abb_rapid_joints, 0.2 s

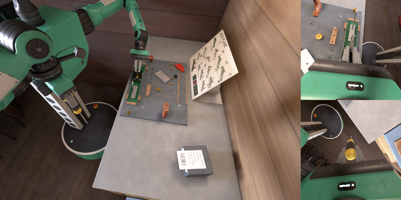R joints 116 60 -77 127 -56 109 5, 376 -255 335, 0 1 -100, 94 -35 -1, 28. L joints 109 75 -122 132 113 -37 139, 429 200 103, 12 -70 -70, -99 -17 0, 11. Torso joints 611. Base. Camera 694 -435 716, -15 57 -81, 95 31 4
T_ROB_R: MoveAbsJ [116.4,59.9,-77.0,126.7,-56.0,108.5,4.7], vmax, fine, tool0;
T_ROB_R: g_MoveTo 28.5;
T_ROB_L: MoveAbsJ [108.9,75.4,-122.3,132.1,112.6,-37.3,138.6], vmax, fine, tool0;
T_ROB_L: g_MoveTo 11.3;
Set_torso [611.4];
Set_base [0.0,0.0,0.0];

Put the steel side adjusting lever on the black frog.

T_ROB_R: g_MoveTo 0.2;
T_ROB_L: MoveAbsJ [108.5,74.7,-122.5,132.2,111.8,-36.4,139.4], vmax, fine, tool0;
T_ROB_L: g_MoveTo 0.0;
